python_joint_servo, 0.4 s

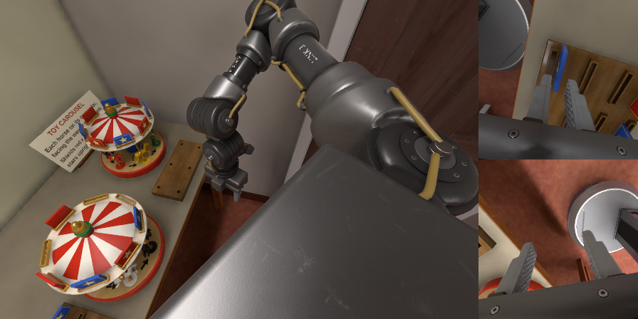R joints 96 34 -125 136 -63 -18 83, 349 -248 182, 0 0 -100, -98 -21 0, 57. L joints 72 46 -125 135 -61 -41 -63, 261 300 81, 0 0 -100, 82 58 0, 18. Torso joints 871. Base. Camera 102 -51 758, 43 -43 -80, -71 -71 0
right.servo_j([1.678, 0.598, -2.186, 2.372, -1.103, -0.322, 1.453])
right.gripper.move(0.057)
left.servo_j([1.262, 0.806, -2.175, 2.349, -1.065, -0.714, -1.104])
left.gripper.move(0.018)
torso.move(0.871)
base.move(0.000, 0.000, 0.000)

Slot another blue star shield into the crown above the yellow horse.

right.servo_j([1.679, 0.594, -2.186, 2.374, -1.105, -0.323, 1.459])
left.servo_j([1.160, 0.840, -2.154, 2.249, -0.963, -0.747, -1.274])
